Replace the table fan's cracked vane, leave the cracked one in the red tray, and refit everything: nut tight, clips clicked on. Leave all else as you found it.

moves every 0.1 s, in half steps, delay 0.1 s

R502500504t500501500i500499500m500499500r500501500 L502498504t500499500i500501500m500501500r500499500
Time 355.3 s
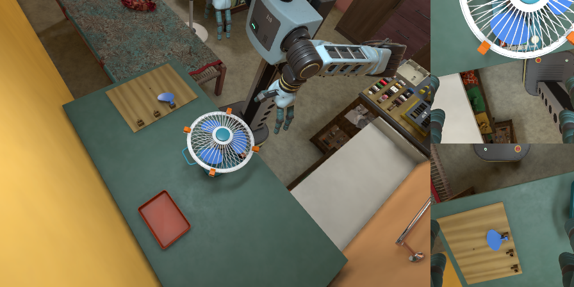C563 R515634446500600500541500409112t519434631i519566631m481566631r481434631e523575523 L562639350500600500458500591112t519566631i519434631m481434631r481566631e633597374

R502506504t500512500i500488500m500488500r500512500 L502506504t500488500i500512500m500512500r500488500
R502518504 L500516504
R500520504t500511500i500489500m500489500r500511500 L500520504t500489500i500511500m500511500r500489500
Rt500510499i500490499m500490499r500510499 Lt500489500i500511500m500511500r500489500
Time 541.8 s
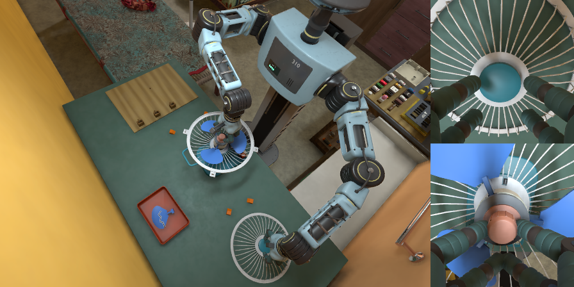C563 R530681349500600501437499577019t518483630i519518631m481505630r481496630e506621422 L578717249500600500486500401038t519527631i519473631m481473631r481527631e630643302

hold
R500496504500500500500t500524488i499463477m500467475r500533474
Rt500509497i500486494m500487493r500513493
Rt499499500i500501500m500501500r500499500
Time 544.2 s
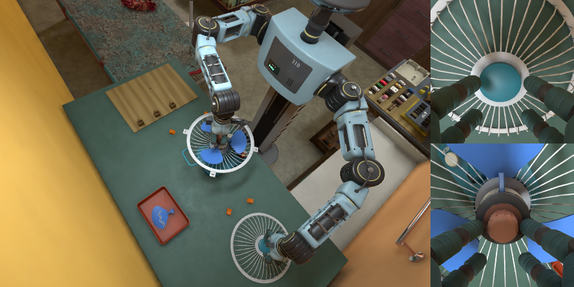C563 R522681346500600500511500401032t518476631i519524631m481524631r481476631e505627422 L578716249500600500486500401038t519527631i519473631m481473631r481527631e630643302

R514500484500354500500
R517498486500354500500
R519498490500354500500
R521498494498354500500e511508487
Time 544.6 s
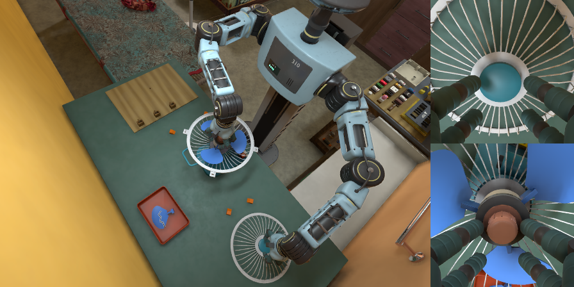C563 R524681343500600500584500446032t518476631i519524631m481524631r481476631e507628418 L578717249500600500486500401038t519527631i519473631m481473631r481527631e630643302

R524500499498356500500e507504491
R525500505500356500500e506500495
R523500512500354500500e502502498
R520498514500354500500e498506502
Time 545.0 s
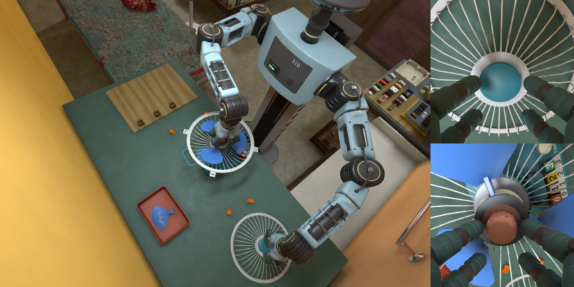C563 R528681342500600500595500531032t518476631i519524631m481524631r481476631e508629417 L578717249500600500486500401038t519527631i519473631m481473631r481527631e630643302

R516498518500354500500e494508505
R515498523500354500500e493504507
R509498525500354500500e489506511
R505498526500364500500t500504500i500495500m500495500r500505500e489506511
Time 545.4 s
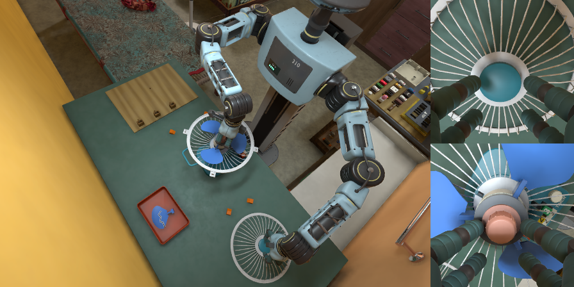C563 R531681345500600500536500593032t518476631i519524631m481524631r481476631e507630418 L578716249500600500486500401038t519527631i519473631m481473631r481527631e630643302

R502500518500404500500e493504509
hold
Rt500504500i500495500m500495500r500505500
Rt500499500i500495500m500495500r500505500
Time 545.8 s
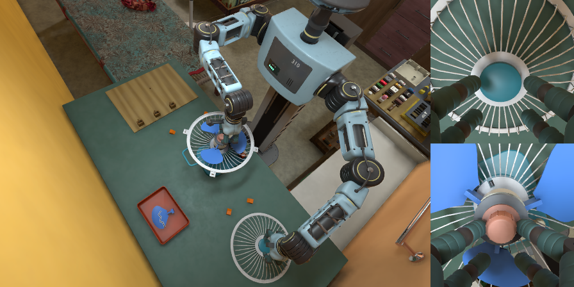C563 R531681348500600500483500599025t518479631i519520631m481520631r481481631e506630420 L578717249500600500486500401038t519527631i519473631m481473631r481527631e630643302

R500498504500500500500i500501500m500495500
Ri500501500m500495500r500505500
Rm500495500r500505500
Rm500495500
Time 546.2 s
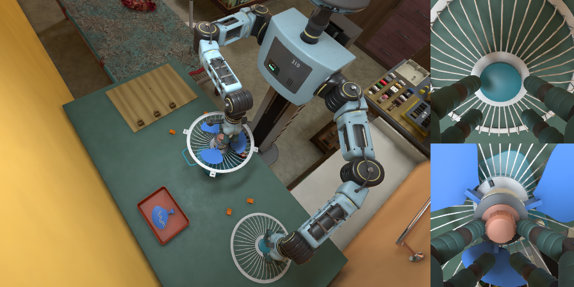C563 R531681348500600500483500599026t518478631i519520631m481514631r481486631e506630420 L578716249500600500486500401038t519527631i519473631m481473631r481527631e630643302

Rt500499500m500495500r500505500
Rm500495500r500505500
Rm500495500
Rm500495500r500505500
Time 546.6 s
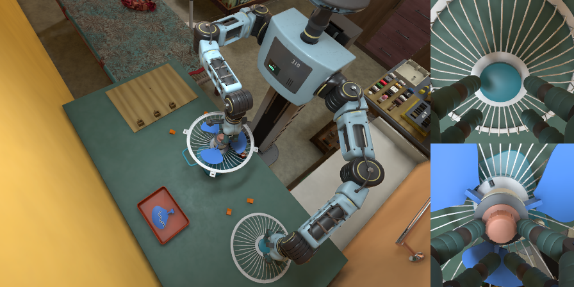C563 R531681348500600500483500599027t518477631i519520631m481508631r481491631e506630420 L578716249500600500486500401038t519527631i519473631m481473631r481527631e630643302

Rt500506499i500490497m500492496r500508496
Rt500519493i500471486m500475484r500526484
Rt500504501i500499500m500498500r500503500
Rt500508498i500485495m500485493r500514493
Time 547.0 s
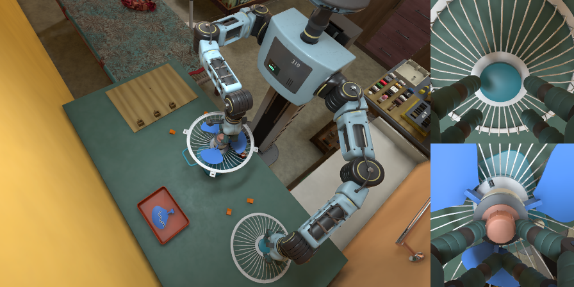C563 R531681348500600500483500599022t518480631i519518631m481506631r481494631e506630420 L578716249500600500486500401038t519527631i519473631m481473631r481527631e630643302

Rt500520491i500468483m500469479r500530479
Rt500531482i500455466m500458461r500542461
hold
R500498502500508500500i500455466m500458461r500542462
R502498496500548500500
R501498488500596500500
R496498484498630500500e514494482
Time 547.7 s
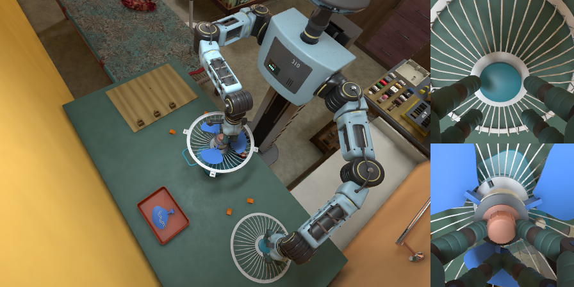C563 R531681347500600501491499600019t518482630i519517631m481504630r481495630e506630420 L578717249500600500486500401038t519527631i519473631m481473631r481527631e631643302

R492498483498642500500e513492487
R486498485498644500500e511496487
R483498488500646500500e511498489
R479498494500646502500e507494493
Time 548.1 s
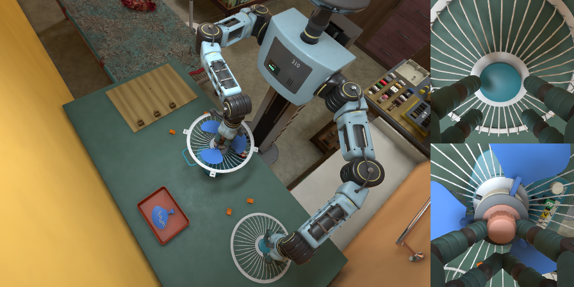C563 R530681344501600500567499574019t518482630i519517631m481504630r481495630e508630417 L578716249500600500486500401038t519527631i519473631m481473631r481527631e631643302

R478498498500646502500
R478498502498646502500
R477498509498646502500
R479498514500644500500e493494509
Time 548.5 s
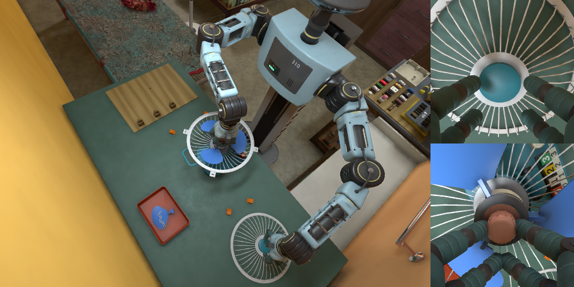C563 R526681342500600500600500495019t518482630i519517631m481504630r481495630e508629417 L578717249500600500486500401038t519527631i519473631m481473631r481527631e631643302

R482498518500644500500e491492511
R484498522500646500500e489490513
R488498523500638502500e489494513
R494498519500596500500e493496509
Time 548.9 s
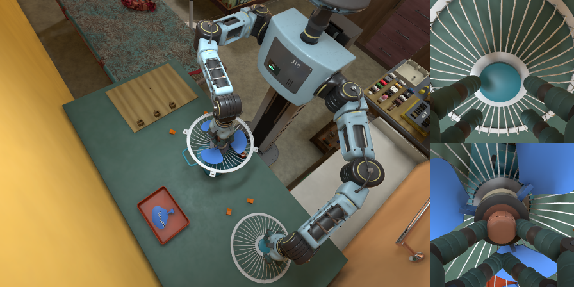C563 R523681344500600500559499419019t518482629i519517631m481504630r481495630e506628420 L578717249500600500486500401038t519527631i519473631m481473631r481527631e631643302

R497498512500548500500
R499498508502516500500
hold
hold
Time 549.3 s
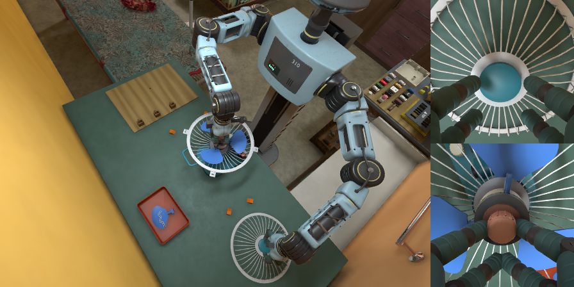C563 R522681346500600499520499402019t518482629i519517631m481504630r481495630e505627421 L578717249500600500486500401038t519527631i519473631m481473631r481527631e631643302

R499498512500542500500
R500498520500586500500
R503498524500616500500e493492511
R507498523500626500500e493490513
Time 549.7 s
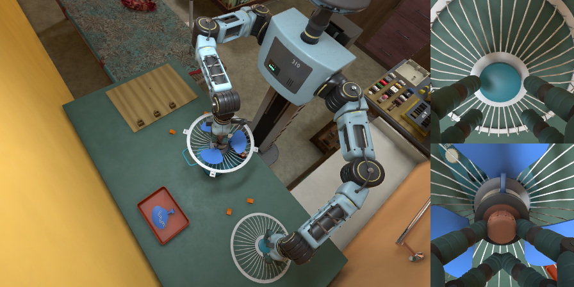C563 R522681347500600499498499400019t518482629i519517631m481504630r481495630e504627422 L578717249500600500486500401038t519527631i519473631m481473631r481527631e631643302

R511498523502628500500e497488508
R514498521502628500500e497492508
R516498518500628500500e500488502
R518498514500622500500
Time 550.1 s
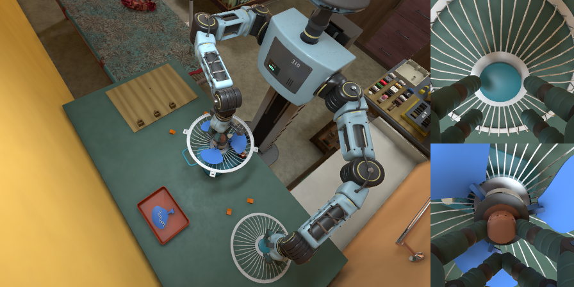C563 R523681350499600500429499430019t518482629i519517631m481504630r481495630e503625424 L578717249500600500486500401038t519527631i519473631m481473631r481527631e631643302

R513498511500586498500
R507498507500544498500
hold
Rt501529485i499454465
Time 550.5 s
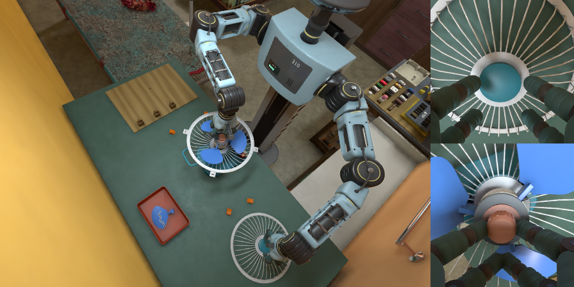C563 R525681351500600500402500478019t518482629i519517631m481504630r481495630e503624425 L578717249500600500486500401038t519527631i519473631m481473631r481527631e631643302

hold
R503498506500506500500
R509498505500544500500
R515498504500586500500
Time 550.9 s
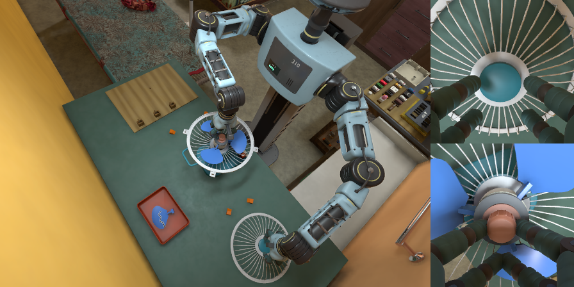C563 R525681351500600500402500480019t519482630i519517631m481504630r481495630e503624425 L578717249500600500486500401038t519527631i519473631m481473631r481527631e631643302

R520498502500616500500e509490491
R520498498500626498500e513486487
R519498494500628498500
R517498492498622500500
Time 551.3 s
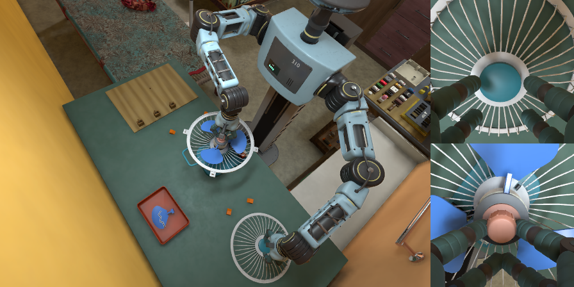C563 R528681351500600501408499539019t519482630i519517631m481504630r481495630e504622424 L578717249500600500486500401038t519527631i519473631m481473631r481527631e631643302

R511498495498586500500
hold
R502498502500514500500
hold
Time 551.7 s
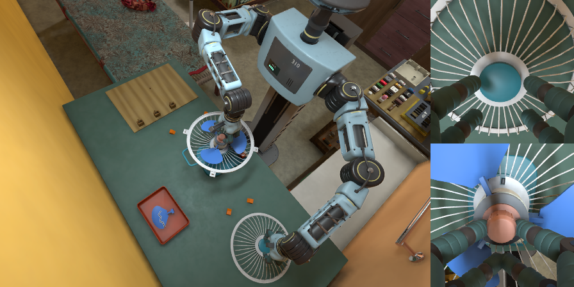C563 R530681349500600500443500582019t519482630i519517631m481504630r481495630e506621422 L578717249500600500486500401038t519527631i519473631m481473631r481527631e631643302

hold
Rt500522489i500462476m500466473r500534473
Rt500508497i500486494m500487493r500513493
Rt500499500i500501500m500501500r500499500
Rt500497500i500503500m500503500r500497500
Rt500496500i500505500m500505500r500495500
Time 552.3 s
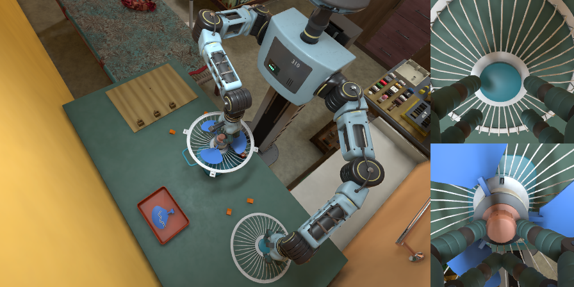C563 R530681349500600501444499583022t519480630i519519631m481506631r481493631e506621422 L578716249500600500486500401038t519527631i519473631m481473631r481527631e631643302

Rt500491501i500508500m500517500r500484500
hold
Rt500498501i500502500m500513500r500487500
R498498504500492500500t500503500
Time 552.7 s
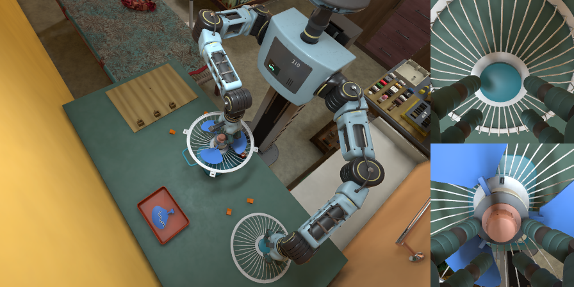C563 R530681349500600501444499583038t519472631i519526631m481520631r481480631e506621422 L578716249500600500486500401038t519527631i519473631m481473631r481527631e630643302

R495498509500452500500
R489500513500406500500e491508509
R484500516500372500500e489510511
R481500514500358498500e489512511
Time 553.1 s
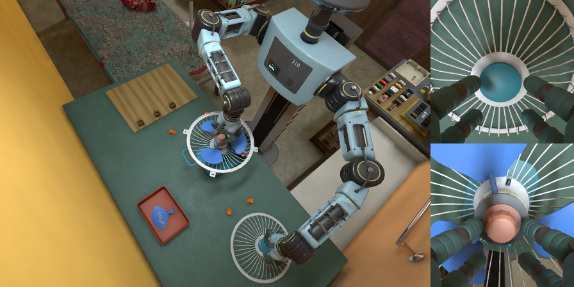C563 R529681350499600501419499559033t519475631i519525631m481524631r481476631e505622423 L578716249500600500486500401038t519527631i519473631m481473631r481527631e630643302

R479498508500356498500e491514509
R478498502500354500500e494514505
R477498496500356500500e498514500
R479500494500356500500e501514494
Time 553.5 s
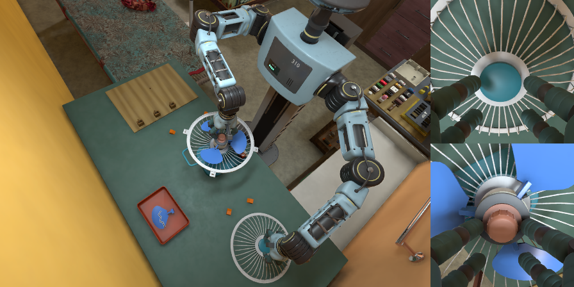C563 R525681351500600500403500475033t519475631i519525631m481524631r481476631e503624425 L578716249500600500486500401038t519527631i519473631m481473631r481527631e630643302

R483498490500356500500e505516487
R486500485500354500500e507514489
R492500483500354500500e510512485
R496500482500362500500t499504500i500495500m500495500r500504500e512512483
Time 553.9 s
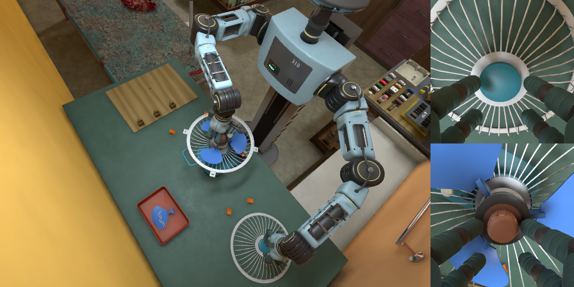C563 R522681349500600500458500409033t519475631i519525631m481524631r481476631e503626424 L578716249500600500486500401038t519527631i519473631m481473631r481527631e630643302

R499498488500404500500e510508485
Rt500504500i500495500m500495500r500504500e507502491
R500498502498484500500t500504500i500495500m500495500r500504500
Rt500504500i500498500m500495500r500504500
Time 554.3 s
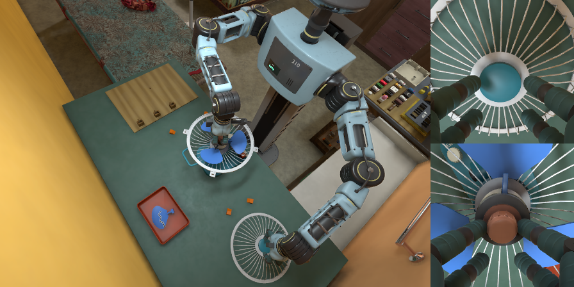C563 R522681346500600500509500400025t519479631i519521631m481519631r481479631e505627421 L578717249500600500486500401038t519527631i519473631m481473631r481527631e630643302

Rt500502500i500500499m500495500r500504500
Rt500499500i500500499m500495500r500504500
R500500502m500495500r500504500
Rm500495500r500504500
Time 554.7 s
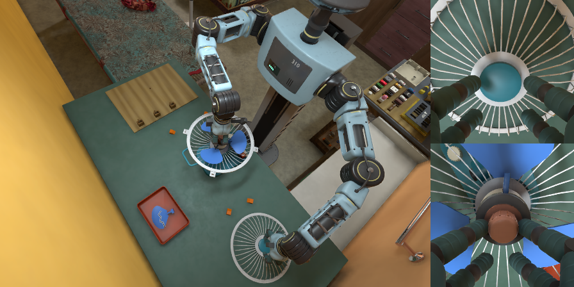C563 R522681346500600500510500401025t519480631i519521631m481514631r481484631e505627422 L578716249500600500486500401038t519527631i519473631m481473631r481527631e631643302

Ri500500501m500495500r500504500
Rm500495500r500504500
Rm500495500r500504500
Ri500498500m500499500r500501500
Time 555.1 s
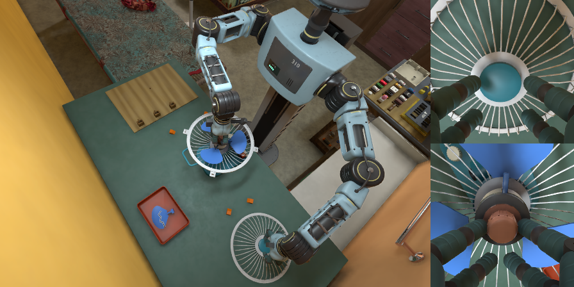C563 R522681346500600500510500401026t519480631i519521632m481508631r481488631e505627422 L578716249500600500486500401038t519527631i519473631m481473631r481527631e631643302

Rt500513495i500479491m500482490r500518491
Rt500526488i500462479m500467476r500533478
Rt500532481i500454466m500461463r500540465
R501498506500508500500t500531482i500455467m500462465r500538467
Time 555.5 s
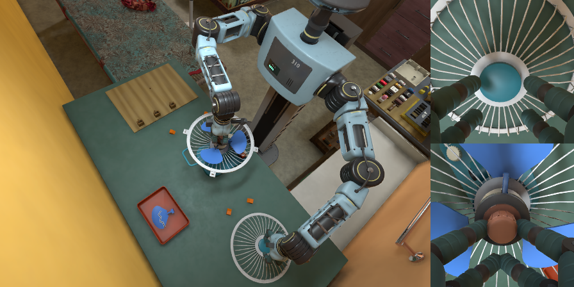C563 R522681346500600500510500401019t519482630i519518631m481503629r481493629e505627422 L578717249500600500486500401038t519527631i519473631m481473631r481527631e630643302

R501498512500548500500t500530483
R504498518500594500500
R507498523500628500500e493492511
R511498523500632500500e493490513
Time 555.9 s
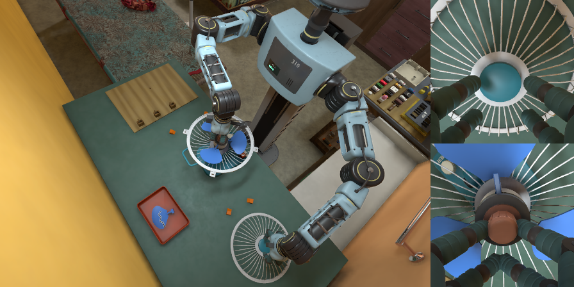C563 R522681348499600500476500403019t518483629i519518631m481503629r481493629e504627423 L578716249500600500486500401038t519527631i519473631m481473631r481527631e631643302

R508498517500596500500e497492506
hold
hold
hold
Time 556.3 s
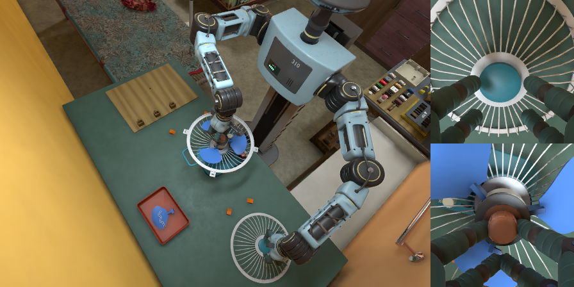C563 R523681350499600500431499427019t518483629i519518631m481503629r481493629e503626424 L578717249500600500486500401038t519527631i519473631m481473631r481527631e631643302

hold
R507498507500548498500
R511498513500588498500
R511498511500582500500
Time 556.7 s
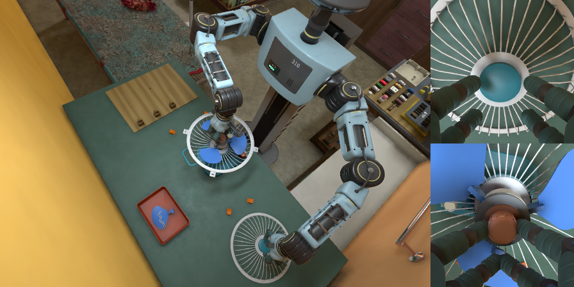C563 R524681350500600500421500438019t518483629i519518631m481503629r481493629e503626424 L578717249500600500486500401038t519527631i519473631m481473631r481527631e631643302

R507498507500546500500
hold
hold
hold
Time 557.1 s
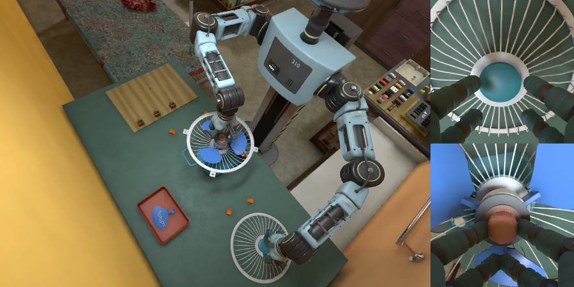C563 R525681351500600500408500462019t517483629i519518631m481503629r481493629e503626425 L578717249500600500486500401038t519527631i519473631m481473631r481527631e631643302

Rt501523489i499463478m500470476r500531478 L501514506
Rt500508497i500486495m500488494r500512494 L499530506
Rt500499500i500501500m500501500r500499500 L497538508
Rt500497500i500503500m500503500r500497500 L497536506
Rt500495500i500505500m500505500r500495500 L499532506
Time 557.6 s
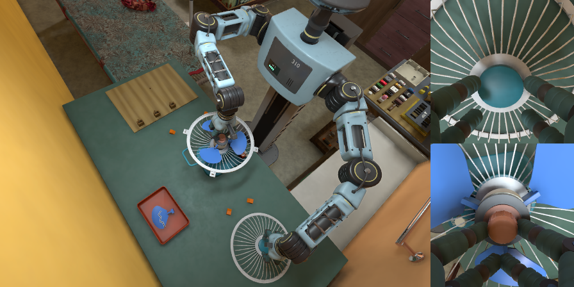C563 R525681351500600500407500462021t517482629i519519631m481504630r481492629e503626425 L577721249500600500486500401038t519527631i519473631m481473631r481527631e629645302

R500498504t501491501i500507500m500517501r500487501 L500526504
Rm500517501r500487501 L502518504
Rt501498501i500501500m500515501r500489501
Rt501502501
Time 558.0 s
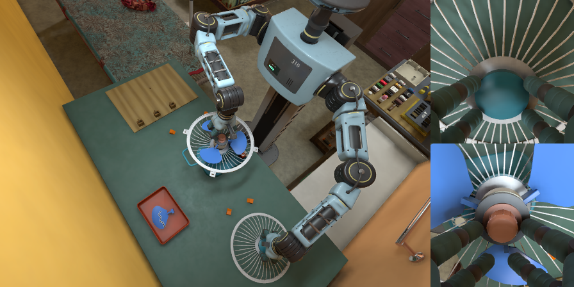C563 R525681351500600500407500463036t517474630i519526631m481516631r481482630e503626425 L577726249500600500486500401038t519527631i519473631m481473631r481527631e628647302

Rr500496500 Lt500495500r500494500
Lr500499500
Lt500499500i500502500m500501500r500498500
Rm500501500r500499501 Lt500496498i500510497m500510498r500492497
R500496504 L500498504i500511497r500491497
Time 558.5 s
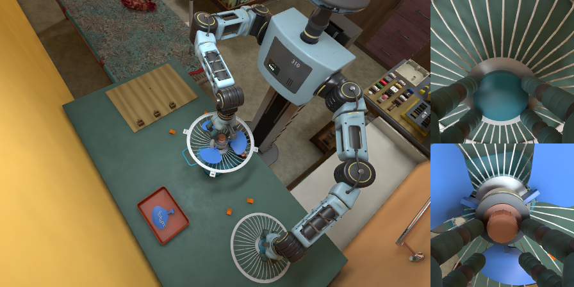C563 R525681351500600500407500463033t518476631i519525631m481524631r481475631e503626425 L577726249500600500486500401037t519525631i519472631m481472631r481526632e628647302

R500486504 L500492504i500510498r500492498
R500472504t500506500i500494500m500494500r500506500e504482500 L500486502t500496500r500493499
R499462506i500489500m500489500r500511500 L500482502t500496500i500506499m500506499r500493499
R498456516500502500500t500506500i500493500m500490500r500506500 L500476502t500496500i500507499m500506499r500491498
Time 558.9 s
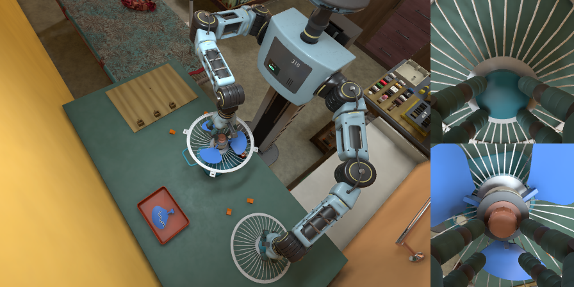C563 R525679351500600500407500463028t518478631i519522631m481522631r481477631e503624425 L577725249500600500486500401027t519522630i519478630m481479630r481522630e628647302

R495464551500508500500t500506500i500495500m500495500r500506500 L500470504t500495498i500509498m500508498r500490497
R489476584500514500500t500503499i500498499r500503499 L501466506t500494498i500510497m500509497r500489496
R484488610500518500500t500506498i500491497m500492497r500510497 L501474506i500512496m500511497r500488496
R481496623500518500500t500503499i500496499m500496499r500505499e459494603 Lt500493498i500513496m500512496r500486496
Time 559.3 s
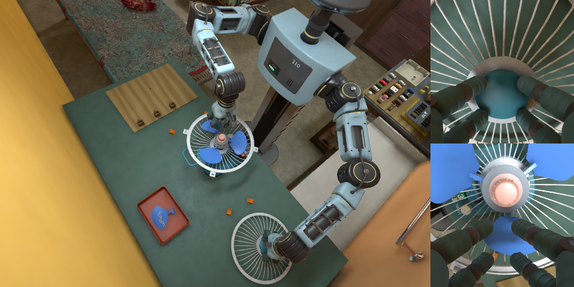C563 R523673360500600500405500468015t518485631i519516631m481515631r481484631e500621431 L577721249500600500486500401027t519521630i519478630m481478630r481522630e629645302

R480498629502520500500t500507498i500490497m500490496r500510496 Lt500492497i500514495m500514495r500485495
R482500629502520500500t500498501i500503501m500503501r500498501 Lt500491497i500516494m500515495r500484494
R482502631502522498500t500498502i500504502m500504502r500496502 Lt500490497i500517494m500516495r500483494
R482508629502522498500i500505502
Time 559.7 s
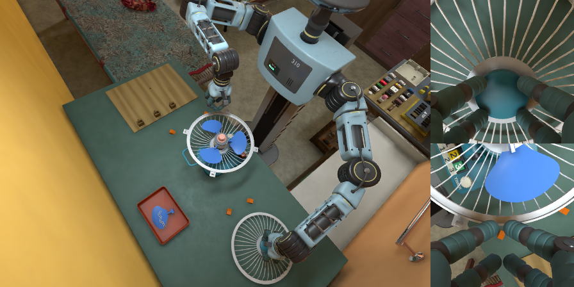C563 R519673382499600499402499479006t518488630i519510629m481510629r481490629e492620451 L577720249500600500486500401027t519521630i519478630m481478630r481522631e630645302

R482522627502524500500
R483542619504524500500 Lm500516494
R487568600504526500500t500500499r500499500e511532597
R491592579504526500500
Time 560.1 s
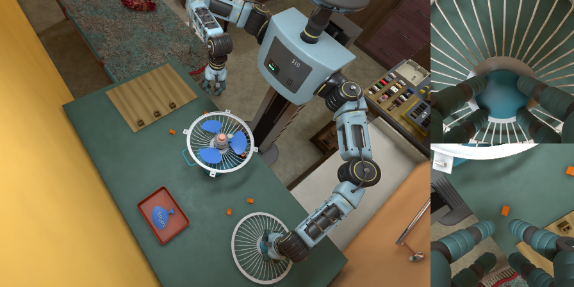C563 R516677403500600499400500493011t518486632i519514631m481514631r481486631e491624473 L577720250500600500486500401027t519521630i519478630m481478630r481522631e629645302

R494610555502524500500
R496620539500522500500
R499622526500520500500
R498622522500520500500
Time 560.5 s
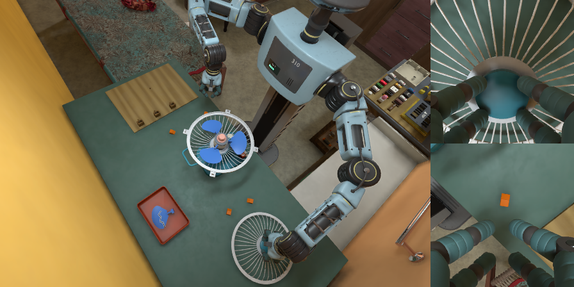C563 R514697412500600500400500508011t518486631i519514631m481514631r481486631e493632484 L577720249500600500486500401027t519521630i519478630m481478630r481522631e629645302

R500618518500520500500e500542496
R500612518500518500500e499536492
R500590514498514502500
R499566512498510502500
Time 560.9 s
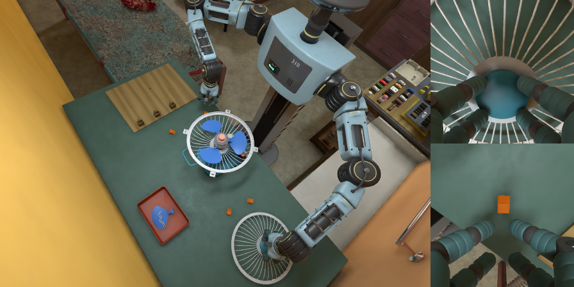C563 R514718415500600501402500520011t518486631i519514631m481514631r481486631e493639485 L577720249500600500486500401027t519521630i519478630m481478630r481522631e629645302

R499536508
hold
hold
hold
